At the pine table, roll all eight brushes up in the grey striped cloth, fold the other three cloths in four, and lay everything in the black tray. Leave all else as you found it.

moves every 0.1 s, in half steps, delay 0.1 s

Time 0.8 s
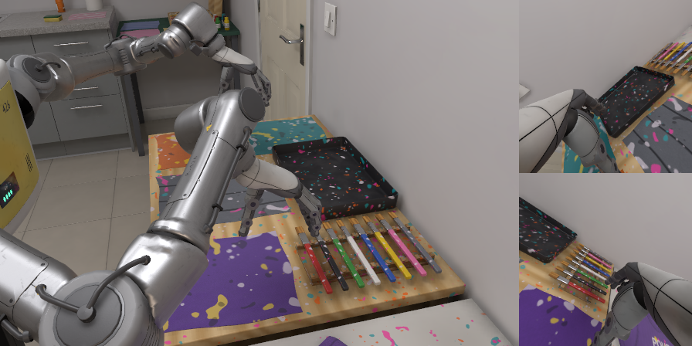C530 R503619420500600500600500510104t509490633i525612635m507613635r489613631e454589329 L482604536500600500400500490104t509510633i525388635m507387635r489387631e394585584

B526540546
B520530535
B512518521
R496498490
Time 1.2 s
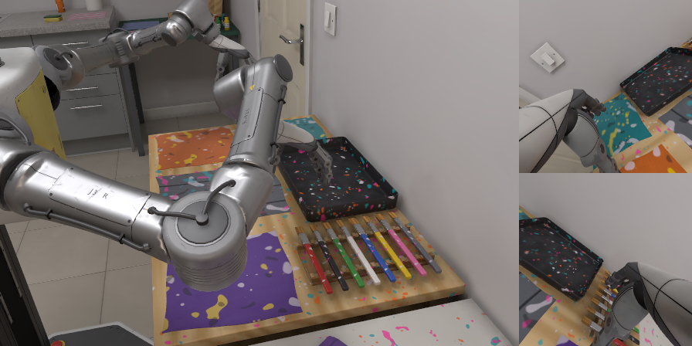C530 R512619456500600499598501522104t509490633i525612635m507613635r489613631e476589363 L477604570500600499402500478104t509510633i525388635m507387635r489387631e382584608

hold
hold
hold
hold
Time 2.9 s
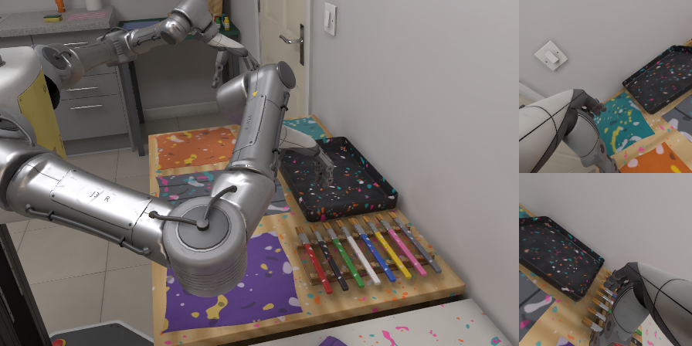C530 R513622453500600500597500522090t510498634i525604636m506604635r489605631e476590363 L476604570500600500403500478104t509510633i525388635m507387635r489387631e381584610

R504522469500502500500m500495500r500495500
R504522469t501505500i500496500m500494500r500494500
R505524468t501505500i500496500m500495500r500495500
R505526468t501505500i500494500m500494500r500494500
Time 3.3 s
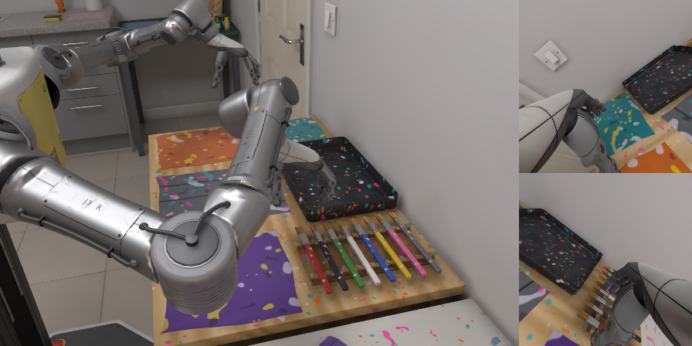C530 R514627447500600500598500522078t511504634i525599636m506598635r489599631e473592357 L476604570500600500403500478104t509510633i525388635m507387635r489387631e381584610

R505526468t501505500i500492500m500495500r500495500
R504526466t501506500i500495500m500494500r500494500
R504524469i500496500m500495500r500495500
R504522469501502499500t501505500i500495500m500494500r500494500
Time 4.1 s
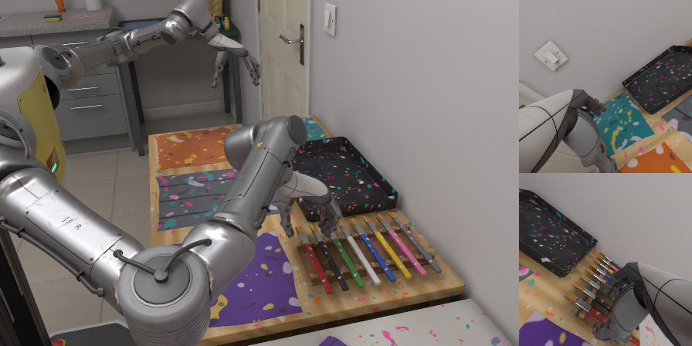C530 R517638435500600500598500521053t513516634i525585636m506585635r489585631e465596346 L476604570500600500403500478104t509510633i525388635m507387635r489387631e381585610

R500512480t502510500i500495500m500495500r500495500
R500510483t501509500i500494500m500494500r500494500
R500506489t501504500i500494500m500495500r500495500
R502504493t501503500i500494500m500495500r500495500
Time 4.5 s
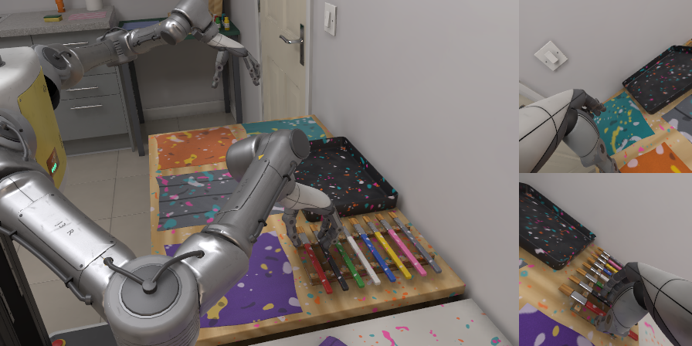C530 R517641431500600500598500521035t515527634i525578636m506578635r489578631e462597343 L476604570500600500403500478104t509510633i525388635m507387635r489387631e381585610

Rt500503500i500494500m500495500r500495500
R499500499t500501500i500499500m500499500r500496500
Rt501507498i500496499m500498499r500497500
Rt500501500i500498500m500499500r500499500
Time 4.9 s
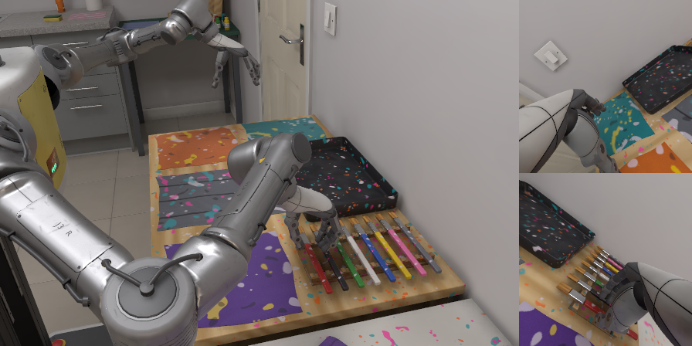C530 R518642430500600500598500521025t515530634i525572636m506572635r489572631e462597342 L476604570500600500403500478104t509510633i525388635m507387635r489387631e381585610

Rt500503499i500497499
Rt500507499i500495499m500498500
R497496500t500499500i501500500m500499500
R496496498t499500500i500500501
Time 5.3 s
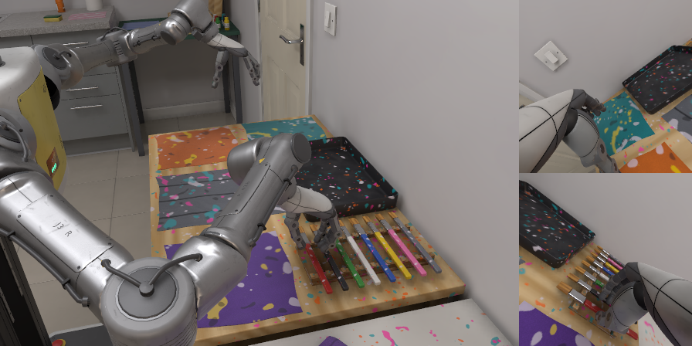C530 R518642430500600500598500521019t516535633i525568635m506571635r489571631e462597342 L476604570500600500403500478104t509510633i525388635m507387635r489387631e381585610

Rt499495501i500503501
hold
hold
R499500499
R499502499
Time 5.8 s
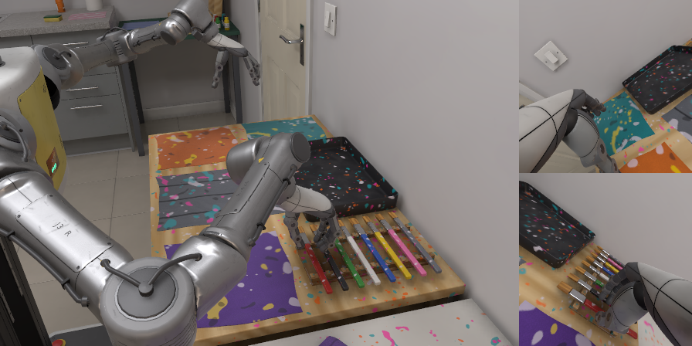C530 R517641430500600500598500521022t516532634i525570636m506570635r489571631e462597342 L476604570500600500403500478104t509510633i525388635m507387635r489387631e381585610

R497506500
R497508500
R497510500500502500500
R499510499
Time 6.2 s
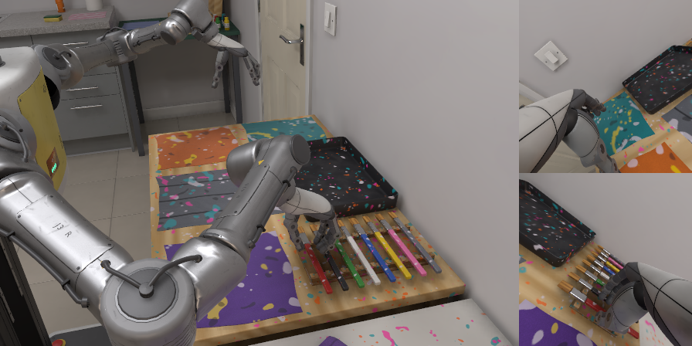C530 R517643430500600500598500521022t516532634i525570636m506570635r489571631e462597342 L476604570500600500403500478104t509510633i525388635m507387635r489387631e381585610

R499510499
R499510499
R497510500
R497510500
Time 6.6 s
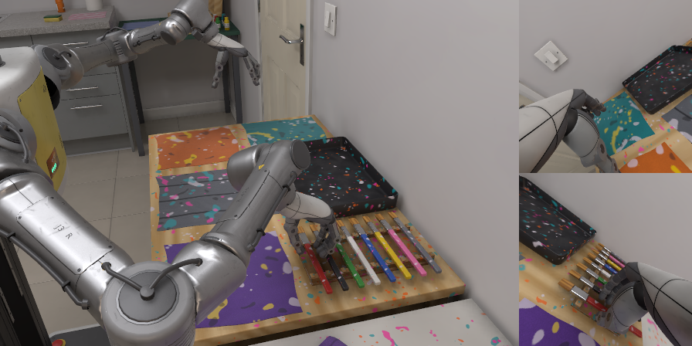C530 R517645430500600500598500520022t516532634i525570636m506570635r489571631e461598342 L476604570500600500403500478104t509510633i525388635m507387635r489387631e381585610

R499510499497500500500
R499510499
R497508500500500500500
R499508499
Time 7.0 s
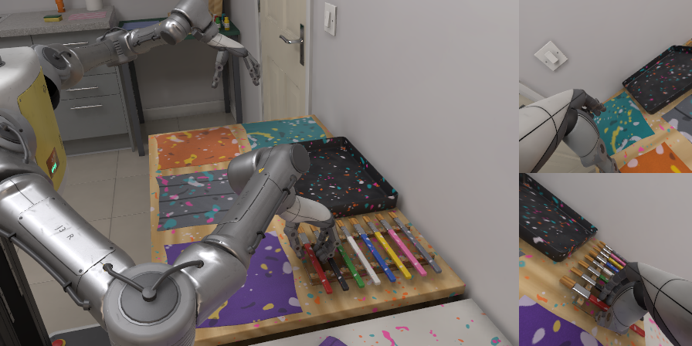C530 R517647430500600499598500520021t516532634i525570636m506569635r489571631e461599343 L476604570500600500403500478104t509510633i525388635m507387635r489387631e381585610

hold
R499500499500500500500m501502501
hold
hold
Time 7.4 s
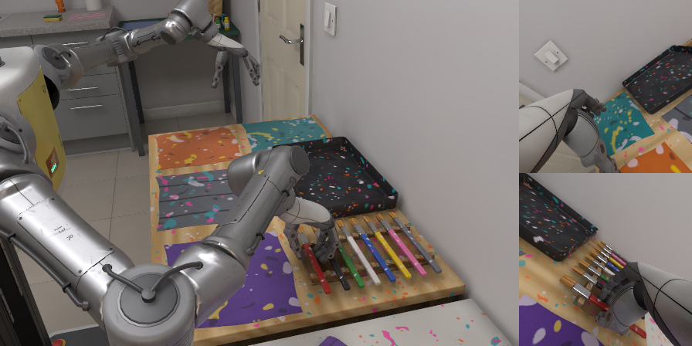C530 R517648430500600499598500520021t516532634i525570636m506568635r489571631e461600343 L476604570500600500403500478104t509510633i525388635m507387635r489387631e381585610

Rm500502501
hold
Rm500503502
Ri500499500m500502501
R500500500m500501500r500497500
R501500499t500505499i500497499m500499499r500494500
R501500499501500501500t501509498i499495499m500498499
R501500499t501511497i499494498m500498499
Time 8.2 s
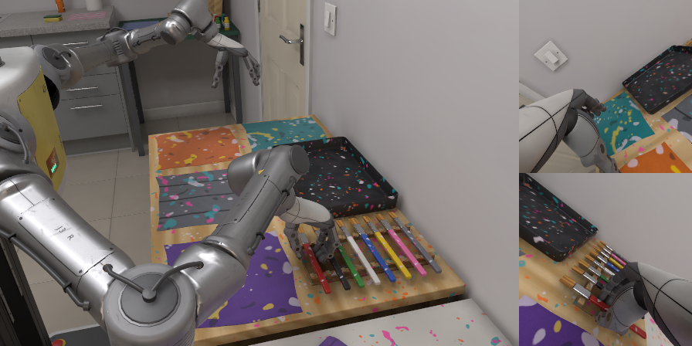C530 R518648430500600499598500520020t516533634i525569635m506568635r489568631e461600343 L476604570500600500403500478104t509510633i525388635m507387635r489387631e381585610

R500500500501498501500t500508498m500498500
Rt500505499i500497499m500498500r500498500
R499500499t500504499
Rt500505499i500496499r500497500
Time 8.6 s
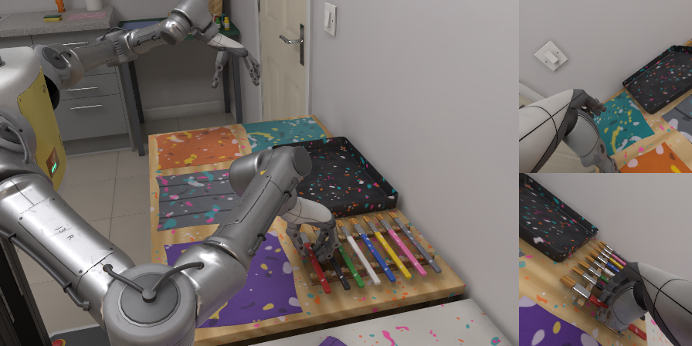C530 R518648430500600500598500521009t517540633i524565634m506566634r489565631e461600343 L476604570500600500403500478104t509510633i525388635m507387635r489387631e381585610

Rt500505498i500495499m500499500r500498499
Rt500506498
Rt500506498r500498499
Rt500506498m500499500r500499500
